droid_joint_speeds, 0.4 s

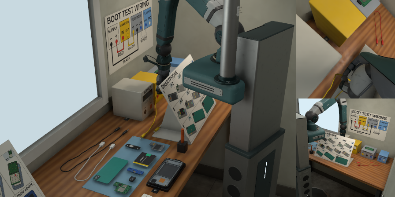R joints 2 49 122 10 69, 438 21 934, -19 57 -80, 24 -76 -60, 0, tips 18 39 107, 19 51 108, 6 45 63. Torso joints 835. Base. Camera -763 1199 1755, 66 -61 -45, -69 -72 -4

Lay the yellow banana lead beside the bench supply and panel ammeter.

[0.21, 0.58, -0.48, -0.07, -0.06, 1.00, 0.000, 0.000, 0.000, 0.000, 0.000, 0.000, 0.000, 0.000, 0.000, 0.000, 0.000, 0.000, 0.000]
